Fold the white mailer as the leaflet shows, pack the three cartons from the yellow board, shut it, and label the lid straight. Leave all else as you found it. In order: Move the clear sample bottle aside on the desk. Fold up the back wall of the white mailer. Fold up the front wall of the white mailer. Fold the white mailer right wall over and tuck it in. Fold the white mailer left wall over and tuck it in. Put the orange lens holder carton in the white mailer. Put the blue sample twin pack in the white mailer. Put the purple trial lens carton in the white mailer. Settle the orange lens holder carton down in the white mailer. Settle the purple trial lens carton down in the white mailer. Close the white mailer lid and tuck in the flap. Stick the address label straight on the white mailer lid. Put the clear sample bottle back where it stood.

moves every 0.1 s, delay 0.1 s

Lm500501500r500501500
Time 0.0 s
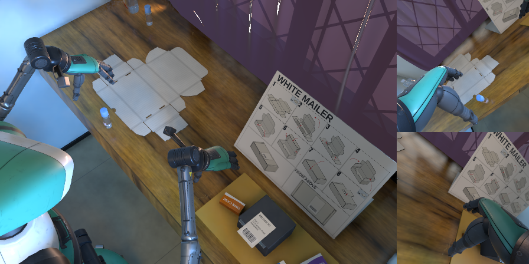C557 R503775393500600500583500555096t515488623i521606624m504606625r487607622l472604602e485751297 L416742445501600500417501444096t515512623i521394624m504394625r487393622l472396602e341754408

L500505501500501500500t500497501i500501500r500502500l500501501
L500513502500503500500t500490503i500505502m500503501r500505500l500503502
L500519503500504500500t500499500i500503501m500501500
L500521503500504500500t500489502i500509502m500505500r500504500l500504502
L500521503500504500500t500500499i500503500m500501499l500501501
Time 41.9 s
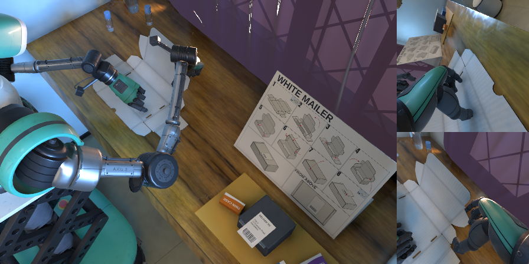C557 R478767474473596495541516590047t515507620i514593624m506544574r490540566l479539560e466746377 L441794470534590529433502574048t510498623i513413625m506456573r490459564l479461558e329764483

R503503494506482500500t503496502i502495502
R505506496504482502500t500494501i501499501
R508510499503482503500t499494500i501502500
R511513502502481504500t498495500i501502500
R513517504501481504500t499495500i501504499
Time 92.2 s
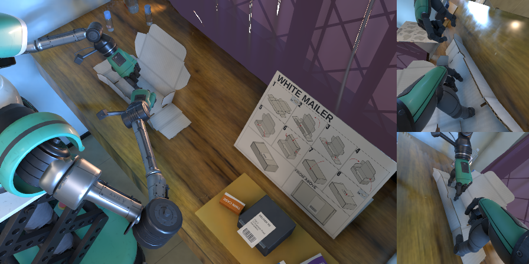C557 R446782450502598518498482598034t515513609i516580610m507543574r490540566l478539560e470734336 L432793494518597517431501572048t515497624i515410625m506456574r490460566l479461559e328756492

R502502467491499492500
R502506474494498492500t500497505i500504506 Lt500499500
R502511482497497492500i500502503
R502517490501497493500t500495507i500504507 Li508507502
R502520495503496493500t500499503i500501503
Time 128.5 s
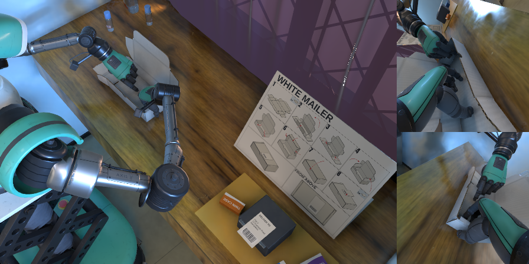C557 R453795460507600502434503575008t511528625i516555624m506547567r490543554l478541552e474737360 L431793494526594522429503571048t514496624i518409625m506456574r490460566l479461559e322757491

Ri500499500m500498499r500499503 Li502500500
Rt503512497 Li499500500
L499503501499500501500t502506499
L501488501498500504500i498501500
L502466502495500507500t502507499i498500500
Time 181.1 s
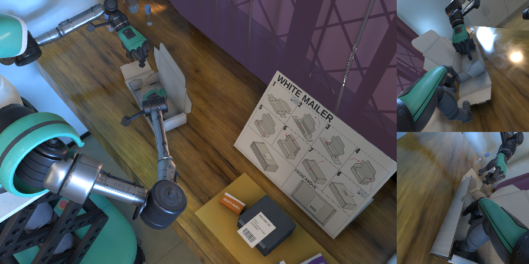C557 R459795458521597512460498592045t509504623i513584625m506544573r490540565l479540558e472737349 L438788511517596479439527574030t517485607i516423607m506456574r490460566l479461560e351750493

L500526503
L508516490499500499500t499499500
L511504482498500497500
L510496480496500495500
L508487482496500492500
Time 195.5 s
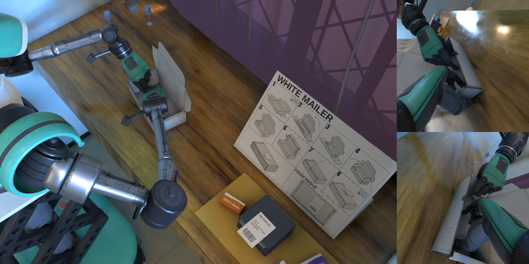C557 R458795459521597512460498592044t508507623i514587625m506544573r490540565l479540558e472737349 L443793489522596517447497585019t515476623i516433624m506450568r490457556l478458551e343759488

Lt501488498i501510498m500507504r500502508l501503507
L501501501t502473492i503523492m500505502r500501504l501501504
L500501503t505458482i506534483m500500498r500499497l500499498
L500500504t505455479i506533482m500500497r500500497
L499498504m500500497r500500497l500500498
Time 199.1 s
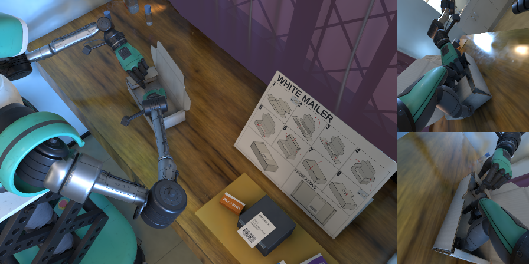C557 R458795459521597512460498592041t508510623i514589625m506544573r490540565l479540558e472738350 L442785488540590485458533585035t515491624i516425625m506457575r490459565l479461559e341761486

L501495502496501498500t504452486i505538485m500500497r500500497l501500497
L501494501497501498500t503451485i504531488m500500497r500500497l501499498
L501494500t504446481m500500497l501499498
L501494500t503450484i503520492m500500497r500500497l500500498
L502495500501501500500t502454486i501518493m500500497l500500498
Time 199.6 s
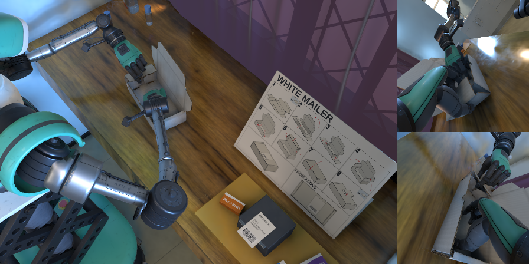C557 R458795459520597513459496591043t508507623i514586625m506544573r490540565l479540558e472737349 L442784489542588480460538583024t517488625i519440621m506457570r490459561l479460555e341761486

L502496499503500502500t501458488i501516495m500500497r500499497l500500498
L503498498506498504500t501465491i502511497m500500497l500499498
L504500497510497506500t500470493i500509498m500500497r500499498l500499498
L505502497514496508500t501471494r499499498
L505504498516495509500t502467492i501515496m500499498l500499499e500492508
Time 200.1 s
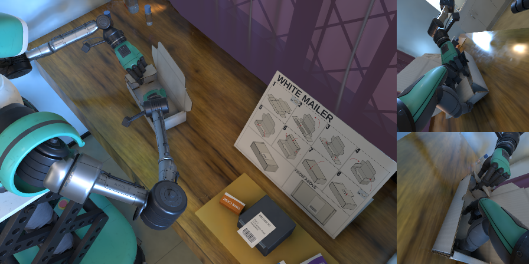C557 R458795459521597513460496591042t508508623i513587625m506544573r490540565l479540558e472737349 L442785489536593491455526586023t515485624i517436623m506457565r490459557l479459552e341760487

L505505498515495509500t503466491i502518494r499499499l500499499
L503503498509497506500m500499499r500499499
L502500498504499502500t500472492m500499499
hold
L502498499500500500500t500475493i503516495
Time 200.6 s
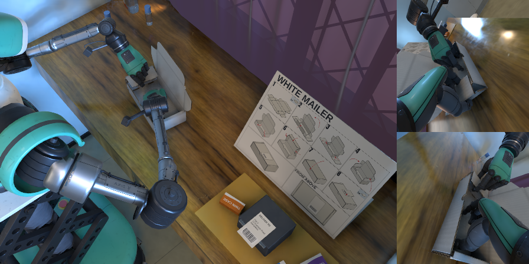C557 R458795459521597512460497591042t508508623i514587625m506544573r490540565l479540558e472737349 L442787490527596510448506585018t517480624i515437623m506456563r490457556l478458551e341758489

Lt500481496i502512497
L502498498t500493499i501504499
Lt500501500i499500500
L502499498t500501500i500499500
L502500498500500500500t500499500i500501500
Lt500498500i501500500
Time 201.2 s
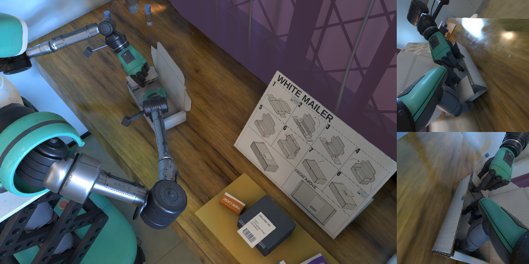C557 R458795459521597512460498591042t508508623i514587625m506544573r490540565l479540558e472737349 L442787489527596509448506585024t517484624i515434624m506455563r490457556l478458551e341758489

L501501499499500500500t500500499i500498500
Lt500502500i500490501m500501505r500502503l500501501
L502501499t499500500i499490501m500501506r500503503l501503503
L502501500499500499500t499504500i500488501m500501506r500501506l501502505
L502501500498500498500t499501500i500495501m500500506r500500504l500501503
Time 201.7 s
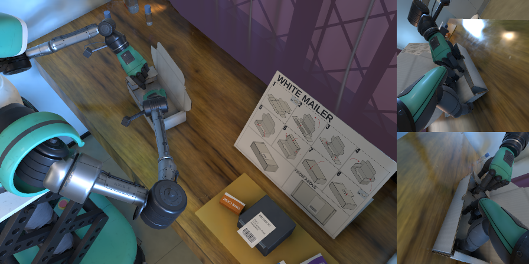C557 R458795459521597512460498591042t508508623i514587625m506544573r490540565l479540558e472737349 L442787488527596508448507585031t516487624i515425625m506457568r490460558l478460553e341758489

L501500500495501497500t499505500i500494501m500500505r500500503l500500502
L501498500492502496500t499502500i500498500m500500504r500500502l500500502
L500497501489504493500t499505500i500495500r500500502
L499497502487504492500m500500501r500500502
L498496503486505491500r500500502l500500502
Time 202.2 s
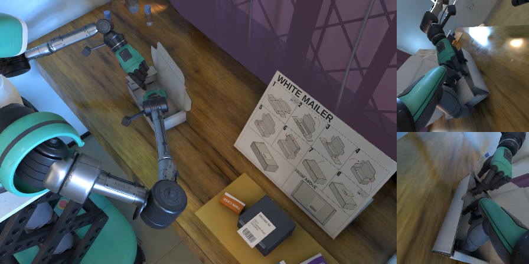C557 R458795459521597512460498591042t508508623i514587625m506544573r490540565l479540558e472737349 L442786488536593495453523585041t515493624i515417625m506457574r490460563l478461557e340759488

L498496504485505491500r500500502
L498496504485505490500r500500502
L498497505485505490500t500499500l501500501
L498498505486505491500t500498501
L499498504488504493500
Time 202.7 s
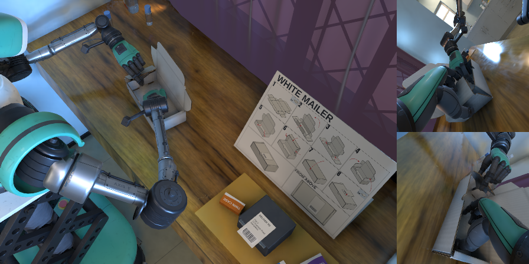C557 R458795459521597512460498591042t508508623i514587625m506544573r490540565l479540558e472737349 L441783488549581467467552579044t515495624i515415625m506457574r490460566l478461559e341761485

L500499502492503495500t501491500i501508500r500500499
L501500502495502497500t501480499i501518499m500500497r500500497l500500498
Lt502467495i503531494
L503501500500500501500t504453487i505541486m500500497r500500497l501500497
L504501498502500502500t503454488i504534488m500500497r500500497
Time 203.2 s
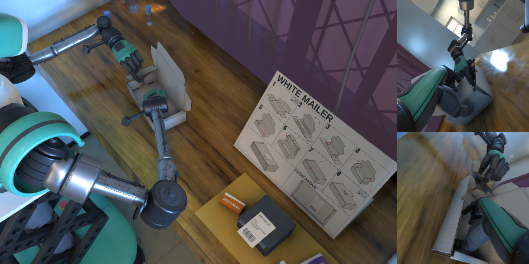C557 R458795459521597512460498591042t508508623i514587625m506544573r490540565l479540558e472737349 L440782489553573457473562574034t515492625i516428625m506457571r490460563l479461557e343762484

L504500497502500502500t503456489i504525492m500500497l501499498
Lt502464492i502511498m500500497r500500497l500500498
Lt501473496i501502501m500500497l500500498
L503498497t500480497i499499501m500500497r500500497l500500498
Lt500485499i499498501m500500497l500499498
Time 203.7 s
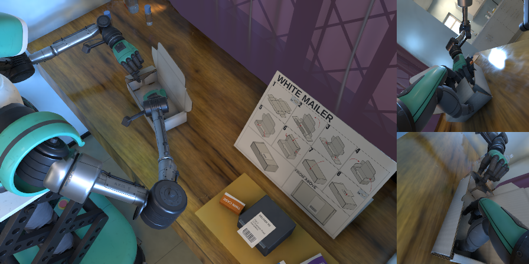C557 R459795459521597512460497592044t507505623i514585625m506544573r490540565l479540558e472737349 L440782489551576460471559575031t515490625i516431624m506457567r490460560l479460554e343761485

Lt500488499i500499500m500500497r500499498l500499498
Lt500490499i500500501m500499498
Lt500492499i501500500m500499500r499498500
Lt500493500m500499502l500500501
Li500502500m500500503r500499502l500500502
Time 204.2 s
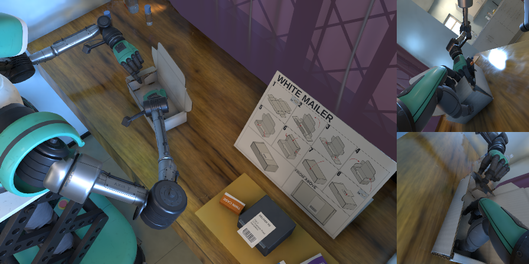C557 R459795458521597512460497592044t507506623i513585625m506544573r490540565l479540558e472737349 L441782488552575459472560575036t515491624i515423625m506456564r490458558l479459552e343761484

Lt500487499i500506499r500500501
Lt500482499i500511499m500500501l501500500
Lt501477497i502516497m500500498r500500498
Li502514498r500499498l500499498
Lt500481498i501510499m500499497r500499498
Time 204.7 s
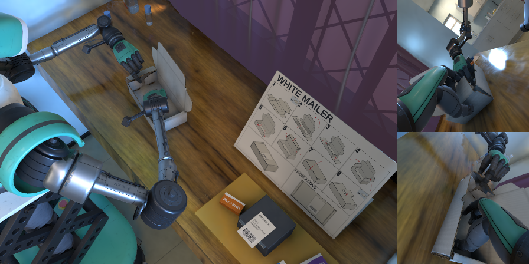C557 R459795459521597512460497592044t507506623i513585625m506544573r490540565l479540558e472737349 L441782489552575459472560575034t515491624i516427625m506456565r490458558l479459553e343761484

Lt500484499i500505500r500499498
Lt500486499i500502500l500500499
Lt500492500i500502500
L502500500499500499500t500499500i500501500m500501501r500500501l500500501
Lt500501500i500501500l500500501
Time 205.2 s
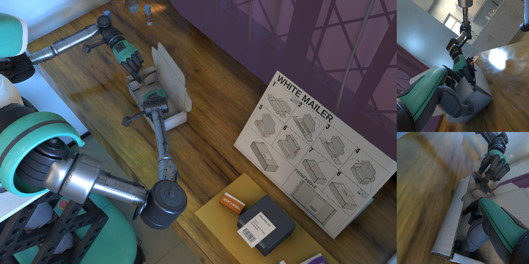C557 R459795459521597512460497592044t507506623i513585625m506544573r490540565l479540558e472737349 L441782489552575459472560575036t515491625i515425625m506455563r490457556l478458551e343761484

L501501500499501499500t500501500i501500500
L501501501499501499500
Lt500501500i501499500
L501501501498500499500t500504500i500492500m500500502r500501501l501501501
L501500501496501498500t499505500i499488500m500501505r500502503l500500501
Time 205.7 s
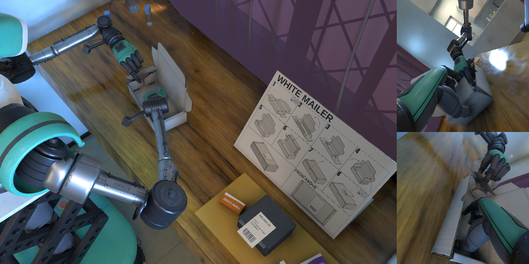C557 R459795458521597512460497592044t507506623i513585625m506544573r490540565l479540558e472737349 L441782488553574458474561574040t516495624i516425625m506456564r490457557l478458552e344762484

L500500502493503496500m500500506r500501503l501502503
L500499503489504494500m500500506r500503504l500501503
L501499501490503494500m500500505r500502504l501503504
L504499496t500499500m500500504
L507500493501500501500t500495500i500505500r500499504l501500504
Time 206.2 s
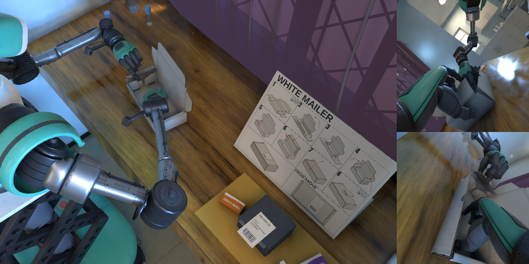C557 R459795458521597512460497592044t507506623i513585625m506544573r490540565l479540558e472737349 L440780488557563446482573566051t515501624i515413625m506457572r490461563l478461556e347761483

L508501491505499504500t500491501i500508500m500500499r500499501l500499501
L507501493505498504500t500491501i500508500r500499500l500499500
L504501496503499502500t500490501i500507500m500500498r500499498
L503501498502499501500i500505500m500500498l500500499
hold
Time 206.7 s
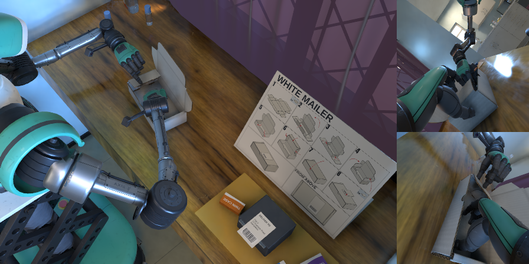C557 R459795459521597512460497592044t507505623i513585625m506544573r490540565l479540558e472737349 L442780485555568452478567570043t514498625i515423625m506456572r490459564l479461558e346762482

L503501499501500501500
L503501498502500502500
L504501497505498503500t501491500r500500499
L505502496509497506500
L506502496510497507500
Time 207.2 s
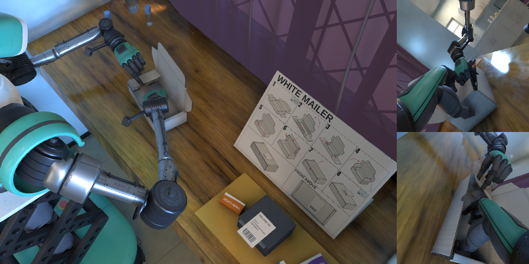C557 R459795459521597512460497592044t507505623i513585625m506544573r490540565l479540558e472737349 L443781485553574458473562574042t515498625i515425625m507456571r490459563l478461557e344762483

L505501497506498504500
hold
L502500499
hold
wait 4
L503499499500500501500
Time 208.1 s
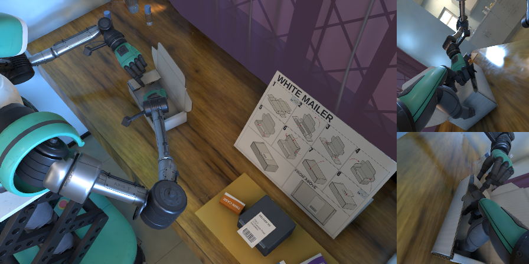C557 R459795459521597512460497592044t507506623i514585625m506544573r490540565l479540558e472737349 L443781484550579465469554578042t515498624i515425625m507456571r490459563l478461557e343762483

L503499498
hold
hold
L502499499500500500500
L502499498
hold
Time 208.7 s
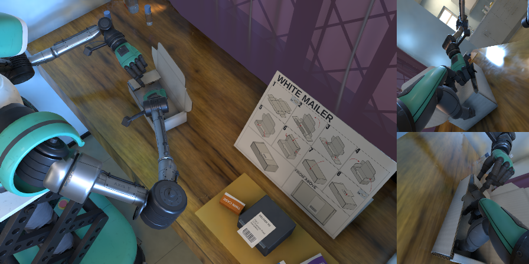C557 R459795459521597512460497592044t507505623i514585625m506544573r490540565l479540558e472737349 L443781484549580466468553578043t515499624i515425625m507456571r490459563l478461557e343762483

hold
L503499498
hold
hold
L502499499
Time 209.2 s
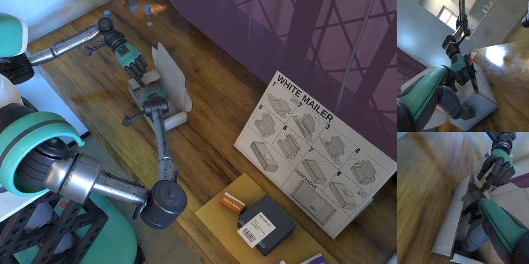C557 R459795459521597512460497592044t507505623i514585625m506544573r490540565l479540558e472737349 L444781484549580466468553578044t515500624i515425625m507456571r490459563l478461557e343762483

hold
L502499500
L501497501
L500496503500500500500
L500497503
L500500503t500487500i500504499
L501501503t500488500
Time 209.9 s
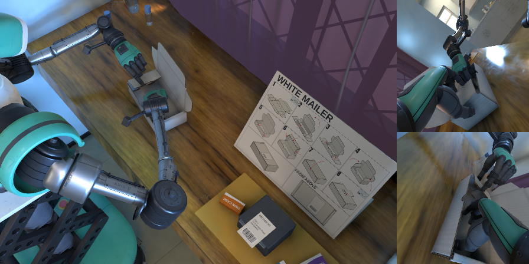C557 R459795458521597512460497592044t507506623i513585625m506544573r490540565l479540558e472737349 L443780485549580467468553579040t515496624i515425625m507456571r490459563l478461557e342762484

L501501503500500501500t500489500i500504500
Lt500490500i500504500
hold
R501501501500500500500 Lt500489500i501507499
L502501501t500488499i501508498
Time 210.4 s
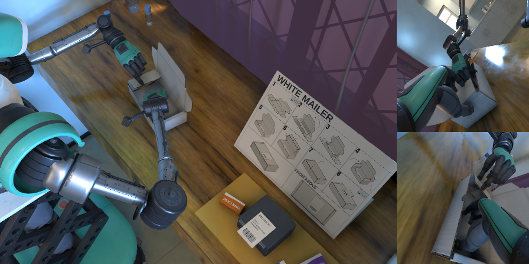C557 R459795458521597512460497592044t507506623i513585625m506544573r490540565l479540558e472737349 L443780486549581467467552579034t515492625i515427625m507456571r490459563l478461557e342762484

Lt500487499i501509498l501499499
Lt501486499i501511498m500500499
Lt501485499i501512498
Lt502484498i502513497r500500499
Lt502482498i502513497m500500499l500500499
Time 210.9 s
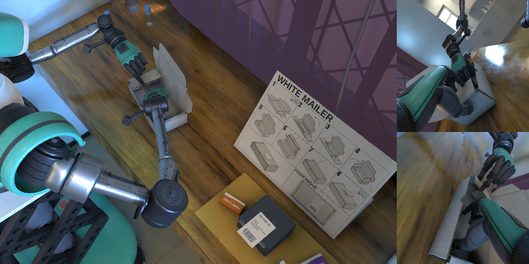C557 R459795459522597512460498592045t512505624i515586625m506544573r490540565l479540558e472737349 L443780486549581467467552579032t515490625i515428625m507456570r490459562l479460556e343762484

R500504499 Lt502481498i502514497
R500511498500500502500 L499501499t502480498i502515496
R500519497500500504500 L498501499t502479498i502517496m500500499r500500499
R500521497 L498501500t502478497i502517495
L499501502t501476497i502518495l500500499
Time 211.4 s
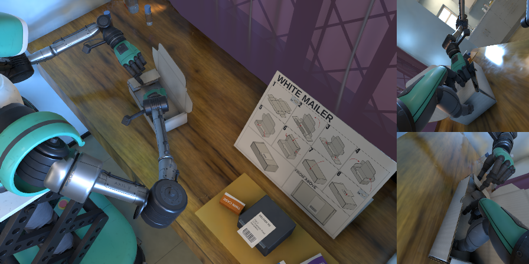C557 R459795459521597512460498592046t510503623i514586625m506544573r490540565l479540558e472737350 L442780486549581467467552579032t516490624i516429625m507456569r490459561l479460555e342762484

L500502503t501474496i502518495m500500499
L500502503t502473496i503519494r499499499
L501501503500500500500i503520494
L501501503t502473495i503521493
L501501503500500501500t502472495i503523493m500500499r500500499l500500499
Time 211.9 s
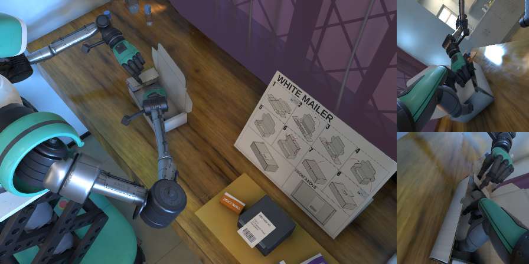C557 R458795459521597512460498592046t509503623i514585625m506544573r490540565l479540558e472738350 L441781487549581467467552579030t515488624i516430625m507456568r490459560l478460555e342762484

L501502503t502471494i503523492
L501501503t502470494i503524492
L501501503500500500500t502469494i503525491
L501501503t503469493i504526490m500499499r500499499l501499499
L502500502t504468493i504526490
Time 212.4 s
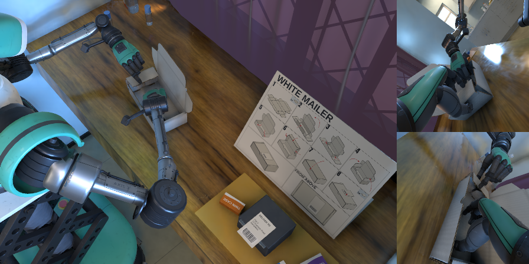C557 R458795459521597512460498592046t509503623i514585625m506544573r490540565l479540558e472738350 L441782488548581468466551579028t515487624i515431625m507456567r490459559l478460554e341761485

R503520497500500503500 Lt504467492i504527489m500499498r500499498
L502499500500501500500t503466492i503528489l500500499
Lt503465491i504529488m500500498
Lt503465490i505526490r500499498l500499499
Lt500486496i501508498m500500498l500499499
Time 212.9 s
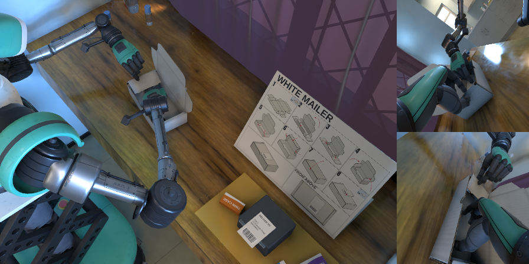C557 R458795459521597511460498592046t509503623i514586625m506544573r490540565l479540558e472738350 L441781489549581468467551579000t517467621i518449619m507455564r490458557l478459552e342761485

Lt499495500i500501502
Lt499501501i499496503
Lt499505501i498493503m500500501r500500501
Lt500500501i500498502m500500502r500501501l501501501
R502520497 Lt500500501
